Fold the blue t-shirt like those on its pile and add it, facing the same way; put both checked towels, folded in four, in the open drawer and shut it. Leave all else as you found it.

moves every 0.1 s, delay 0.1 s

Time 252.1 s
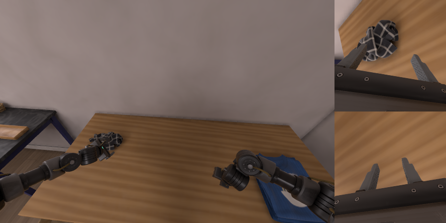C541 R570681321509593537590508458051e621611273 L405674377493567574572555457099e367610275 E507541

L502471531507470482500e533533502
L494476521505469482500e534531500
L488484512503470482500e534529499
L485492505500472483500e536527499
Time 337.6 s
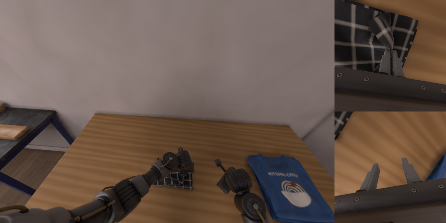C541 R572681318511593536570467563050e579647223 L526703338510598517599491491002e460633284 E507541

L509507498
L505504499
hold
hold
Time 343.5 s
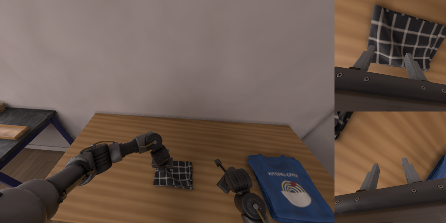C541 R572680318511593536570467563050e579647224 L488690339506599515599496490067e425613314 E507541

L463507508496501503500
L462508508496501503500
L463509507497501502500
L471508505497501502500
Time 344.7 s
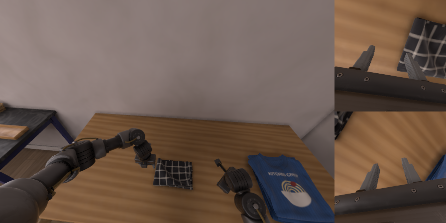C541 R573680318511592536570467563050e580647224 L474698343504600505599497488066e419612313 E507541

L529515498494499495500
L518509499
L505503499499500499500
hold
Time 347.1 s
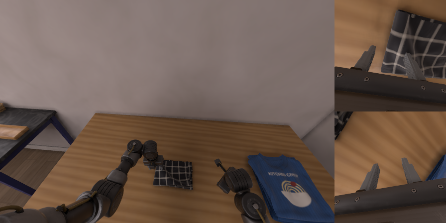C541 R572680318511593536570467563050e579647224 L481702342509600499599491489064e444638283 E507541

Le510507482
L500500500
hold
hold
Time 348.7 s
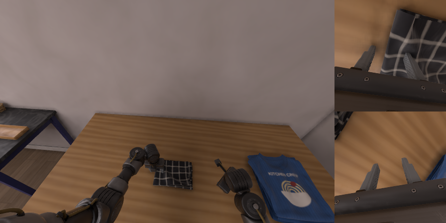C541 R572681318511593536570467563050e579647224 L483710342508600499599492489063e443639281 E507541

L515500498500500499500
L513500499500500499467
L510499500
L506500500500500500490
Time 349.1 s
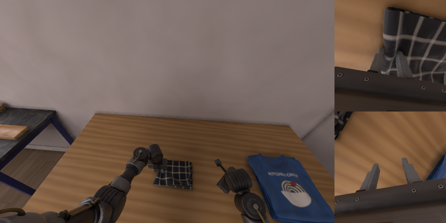C541 R572681318511593536570467563050e579647224 L488710342508600499599491489016e446638282 E507541

L504500500500500500492
L503501499500500500494
L503502499500500499495
hold
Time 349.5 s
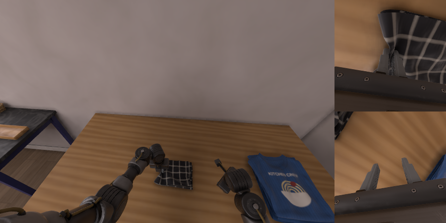C541 R572680318511592536570467563050e579647224 L490709342508600499599491489008e447638282 E507541

L501503499500500500500
L500503499
hold
hold
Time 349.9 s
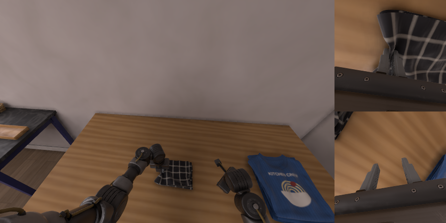C541 R572681318511592536570467563050e579647224 L490709342509600499599491489008e447638282 E507541

hold
Le503502495
Le506504489
Le507504488
Le507504488
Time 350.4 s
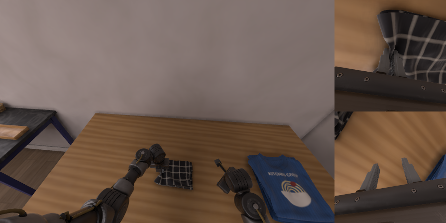C541 R572681318511592536570467563050e579647224 L490709342509600499599491489007e449639278 E507541

Le508504489
Le508503490
L501500499
L503490499501499502500
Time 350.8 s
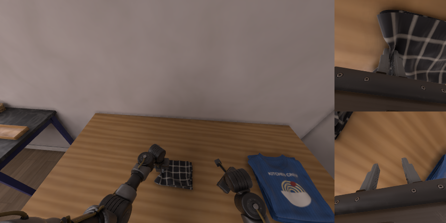C541 R572681318511593536570467563050e579647224 L490708342509600499599491490006e452640274 E507541

L505481500502499503500
L506475502503499503500
L506474502503499503500
L505474502502499503500
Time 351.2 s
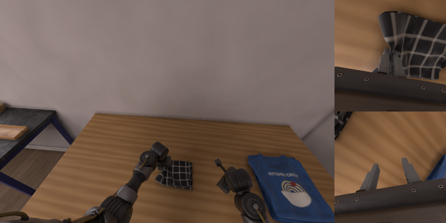C541 R572681318511593536570467563050e579647224 L493697342504600504600497491006e452641273 E507541

L503475503502499502500
L502475505504499501500
L502474506505499499500
L502474507505498498500
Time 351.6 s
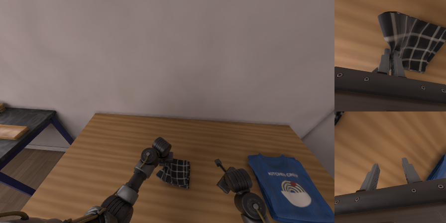C541 R572681318511593536570467563050e579647223 L494686344504599510600497492006e453640273 E507541

L503474508504498498500
L503474509505498499500
L502475510505498499500
L501476511505498498500
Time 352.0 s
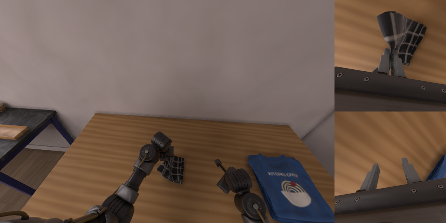C541 R572681318511593536570467563050e579647224 L495675348506598517600495495006e453640274 E507541

L501476512505498498500
L499476513504497499500
L496476514504496499500
L492476517504495499500
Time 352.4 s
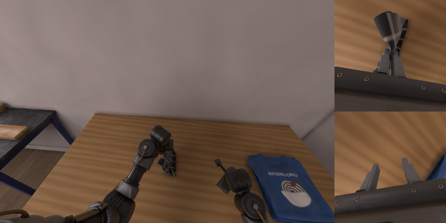C541 R572681318511593536570467563050e579647224 L494664354507597524600493500006e454638278 E507541

L488477518504495499500
L485477518504496499500
L483479516504496499500
L482482514504496499500
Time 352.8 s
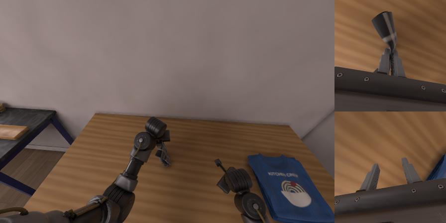C541 R572681318511593536570467563050e579647224 L487654362507595530599491506006e453636283 E507541

L481484512504495500500e488499507
L479487509503494500500e484500506
L476490508503494500500
L473491507502494500500
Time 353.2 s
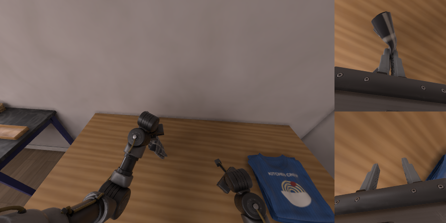C541 R572681318511593536570467563050e579647224 L479650366504594534599491512006e447636285 E507541

L469492507502494499500
L466494506503494499500
L470496504502494500500
L483498502
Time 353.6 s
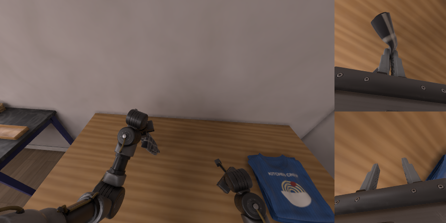C541 R572680318511593536570467563050e579647224 L464647368502593538597489521006e442637285 E507541

hold
hold
hold
hold
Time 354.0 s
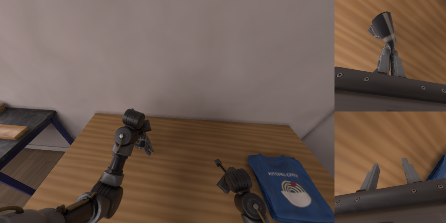C541 R572681318511593536570467563050e579647224 L464647368502593537597490521006e441637285 E507541

hold
hold
hold
hold
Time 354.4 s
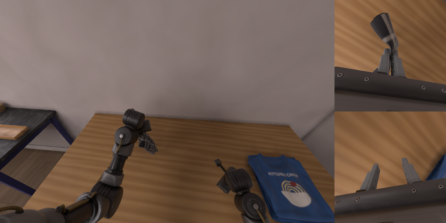C541 R572681318511593536570467563050e579647224 L464647368502593537597490521006e442637285 E507541

hold
hold
hold
hold
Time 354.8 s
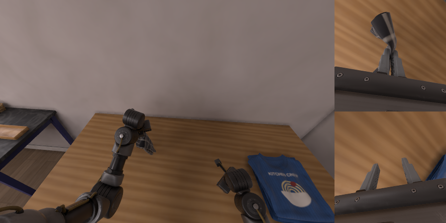C541 R572681318511593536570467563050e579647224 L464647368502593537597490521006e442637285 E507541

hold
hold
hold
hold
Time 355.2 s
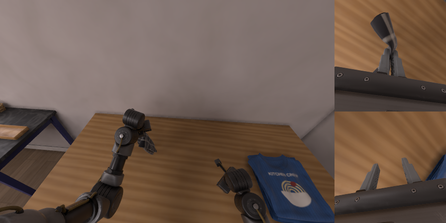C541 R572681318511593536570467563050e579647224 L464647368502593537597490521006e442637285 E507541

hold
hold
hold
hold
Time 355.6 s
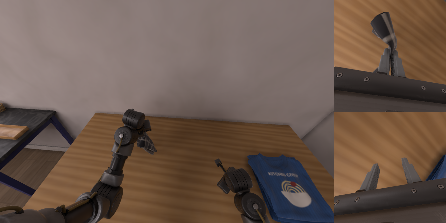C541 R572681318511593536570467563050e579647224 L464647368502593537597490521006e442637285 E507541

hold
hold
hold
hold
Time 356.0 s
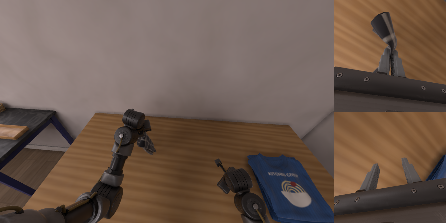C541 R572681318511593536570467563050e579647224 L464647368502593537597490521006e442637285 E507541

hold
hold
hold
hold
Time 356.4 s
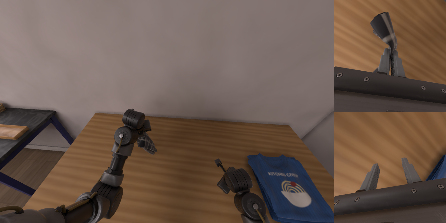C541 R572681318511593536570467563050e579647224 L464647368502593537597490521006e442637285 E507541

hold
hold
hold
hold
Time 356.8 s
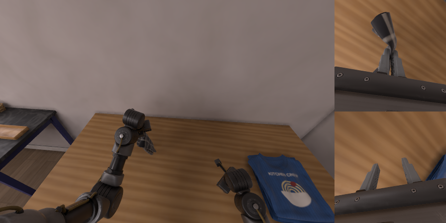C541 R572681318511593536570467563050e579647224 L464647368502593537597490521006e442637285 E507541

hold
hold
hold
hold
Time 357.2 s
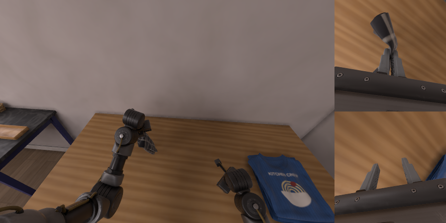C541 R572681318511593536570467563050e579647224 L464647368502593537597490521006e442637285 E507541

hold
hold
hold
hold
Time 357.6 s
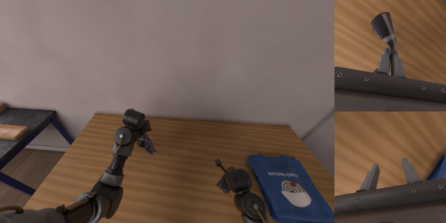C541 R572681318511593536570467563050e579647224 L464647368502593537597490521006e442637285 E507541

hold
hold
hold
hold
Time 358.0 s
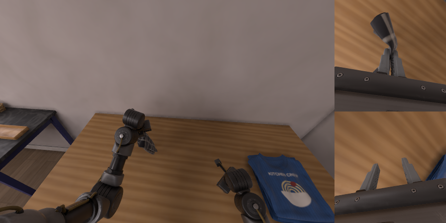C541 R572681318511593536570467563050e579647224 L464647368502593537597490521006e442637285 E507541

hold
hold
hold
hold
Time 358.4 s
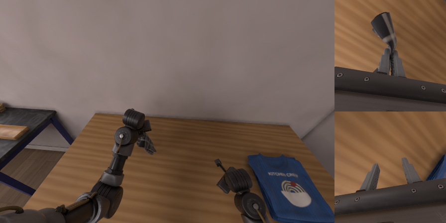C541 R572681318511593536570467563050e579647224 L464647368502593537597490521006e442637285 E507541

hold
hold
B500500503
B500500511
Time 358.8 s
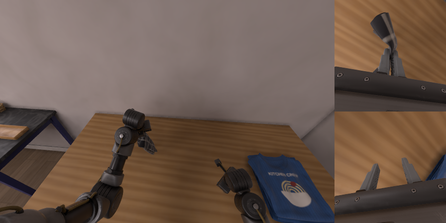C541 R572681318511593536570467563050e579647223 L464647368502593537597490521006e442637285 E507541

B500500520
L498500500 B500500528
B500500536
R499500501 B500500544
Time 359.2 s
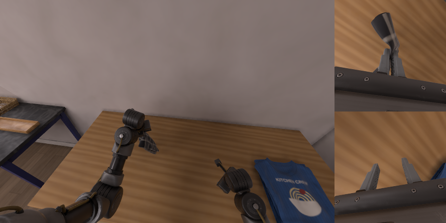C541 R572681318511593536570467563050e579647224 L464647368502593537597490521006e441637285 E507541

B500500550
B500500557
L499500499 B500500563
R499499500 L498499499501499500500 B500500568
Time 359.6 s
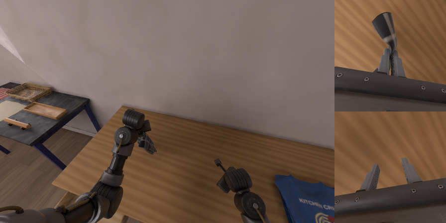C541 R572681319511593536570467563050e579647222 L463647368502593538597490521006e443637286 E507541

B500500572
B500500575
L500500500 B500500579
B500500580
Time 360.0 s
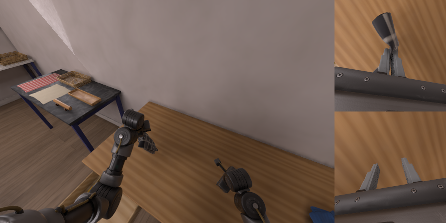C541 R572680319511593536570467563050e579647221 L463647368501592538597489522006e443637286 E507541

B500500582
B500500581
B500500580
B500500578
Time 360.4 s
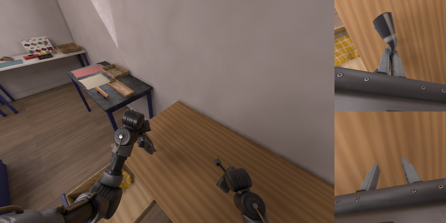C541 R572680319511593536570467563050e580647221 L463647368502592538597489522006e443637286 E507541

B500500576
B500500572
B500500569
B500500564
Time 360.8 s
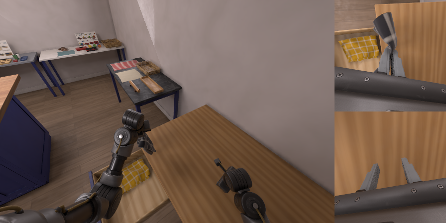C541 R572680319511593536570467563050e579647224 L463647368502592538597489522006e441637285 E507541

B500500558
R500500499 B500500552
L501499500 B500500544
B500500537
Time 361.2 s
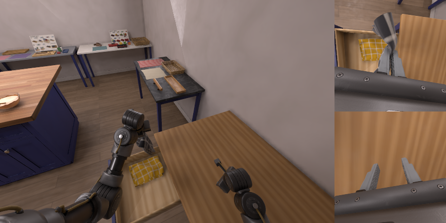C541 R572680319511593536570467563050e580647223 L463647368502592538597489522005e442637286 E507541

R501500500 L502500500 B500500529
B500500521
B500500512
R501500499 L501499500
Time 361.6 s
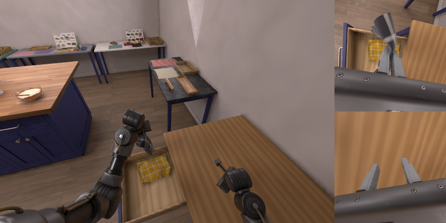C541 R572681319511593536570467563050e580647224 L464647368502592538597489522005e441637285 E507541

hold
hold
hold
hold
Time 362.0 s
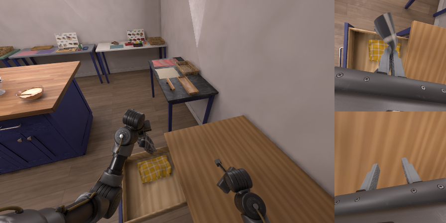C541 R572681318511593536570467563050e579647224 L464647369501592538597489522005e441637285 E507541

hold
hold
E500502
E504518
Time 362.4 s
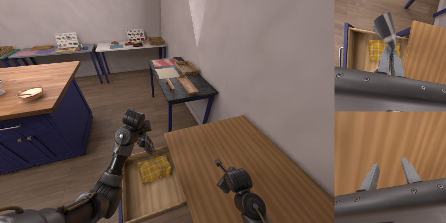C541 R572680318511593536570467563050e579647224 L464646369501592538597489522005e441637285 E507542

E510544
E516566
E517570
E513552
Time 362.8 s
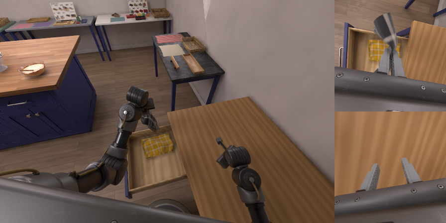C554 R577676318513593536574467559050e579642222 L472642373503592538598489517005e444632291 E510554

hold
hold
hold
hold
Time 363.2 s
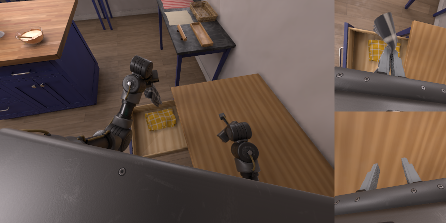C560 R579674317514593535575467557050e579640222 L475640376504592538598489514005e446630294 E511560

hold
hold
hold
hold
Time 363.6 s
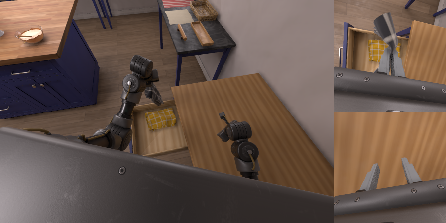C560 R579674317514593535575467557050e579640222 L475640376504592538598489514005e446630295 E511560

hold
hold
hold
hold
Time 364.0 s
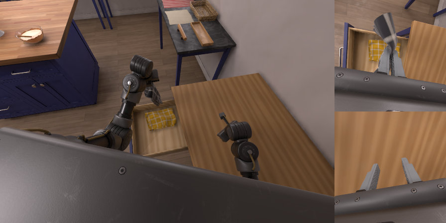C560 R579674317514593535575467557050e579640222 L475640376504592538598489514005e446630295 E512560

hold
hold
hold
hold
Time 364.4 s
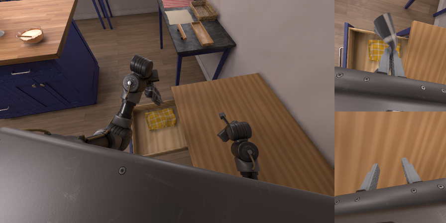C560 R579674317514593535575467557050e579640222 L475640376504592538598489514005e446630295 E511560

hold
hold
hold
hold
